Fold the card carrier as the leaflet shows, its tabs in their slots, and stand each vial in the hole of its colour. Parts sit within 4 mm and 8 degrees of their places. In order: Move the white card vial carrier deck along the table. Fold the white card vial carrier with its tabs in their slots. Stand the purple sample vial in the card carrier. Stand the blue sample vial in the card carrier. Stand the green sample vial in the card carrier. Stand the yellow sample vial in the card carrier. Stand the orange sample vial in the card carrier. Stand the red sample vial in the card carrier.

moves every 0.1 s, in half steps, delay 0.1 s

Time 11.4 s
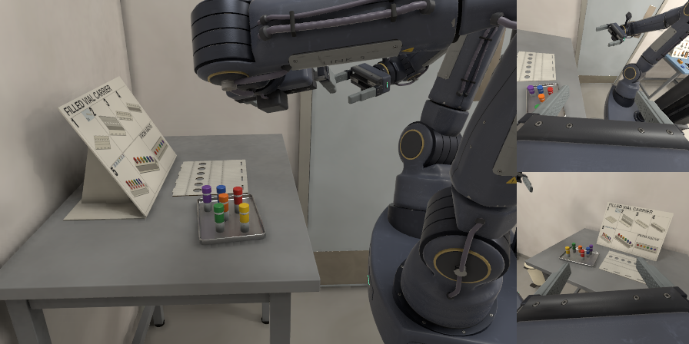C522 R548552511410522463459481589110e618495470 L512532405537539584593478470110e567498345

hold
B496497504
B487491515
L506498500 B475482530
B464473544
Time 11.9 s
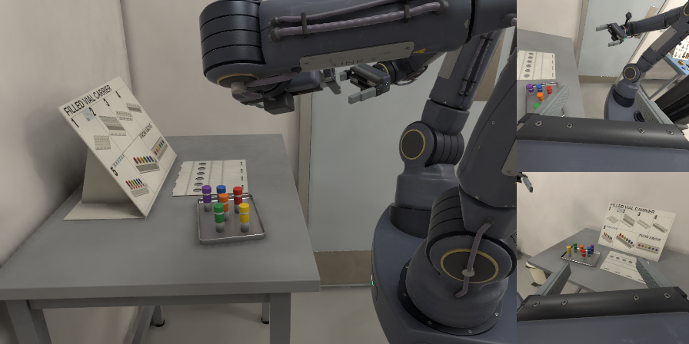C522 R549552510412523459455481587110e622495473 L518532403534539586594477473110e576498346

R508498503 B457467553
B453464557
B454464556
B459468550
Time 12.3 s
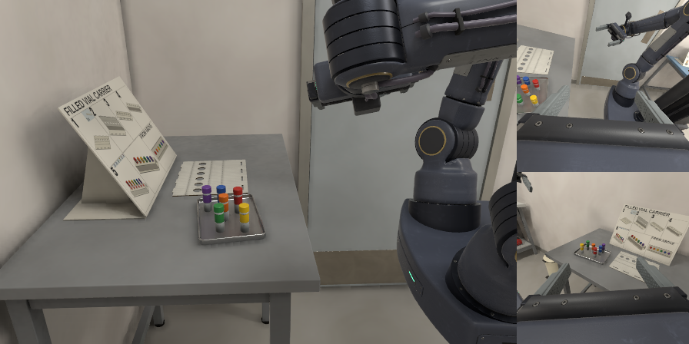C522 R557552511419522446442481579110e634495485 L544532401520539590597478489110e609498353

B468476539
B478484527
hold
hold
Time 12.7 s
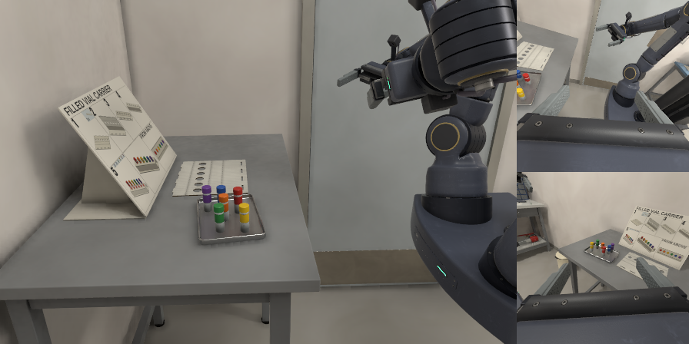C522 R562552513424522439436481574110e640495493 L557532402512540591597478497110e626498358

hold
hold
hold
R460514505501508492460
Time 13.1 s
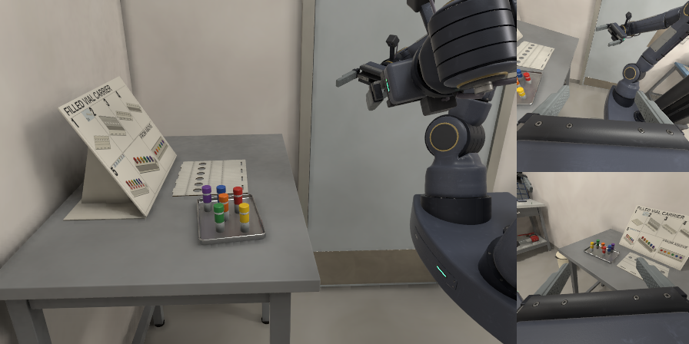C522 R561552512424522440436481574110e640495493 L556532401512539591597478496110e625498358

R416530509503514482460
R394538512505518478460
R395538513505520478460
R398538513505520478460
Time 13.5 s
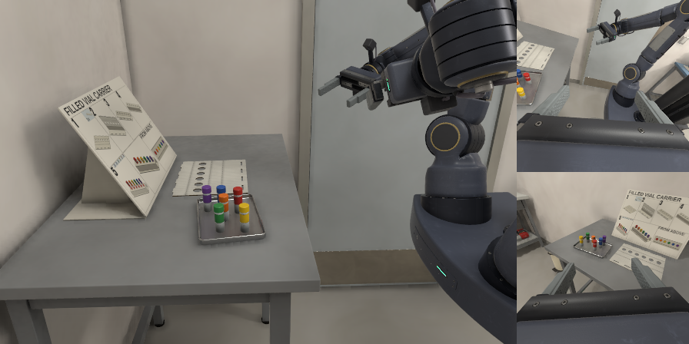C522 R541559515422535449442488581079e635495500 L556532401512539591597478496110e625498358

R400536512505520478460
R400536512505520478462
R398536513505522478500
R398536513505522478500
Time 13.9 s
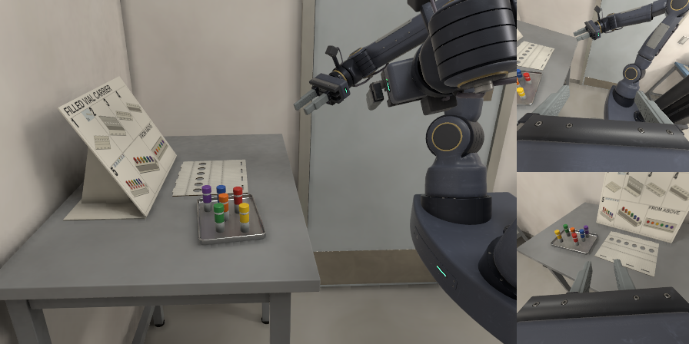C522 R520567517422550461452495588027e625496512 L556532401512539591597478497110e625498358

R401536511505520478500
R403536512503520479500
R398536513504520480500
R397536512506520479500
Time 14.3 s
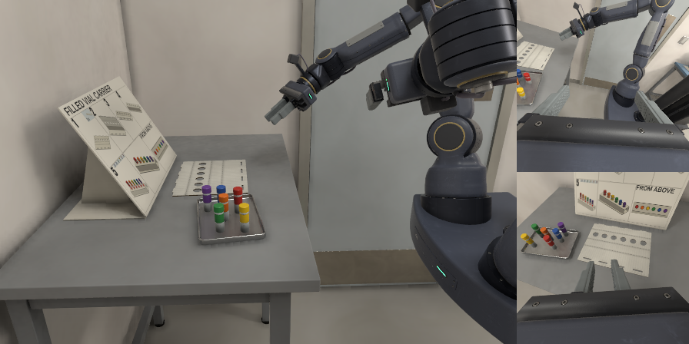C522 R499575520427562472464499593027e610501523 L556532401512539591597478497110e625498358

R398536511505520478500
R400534512505520478500
R403534512506520479500
R404534511506520479500
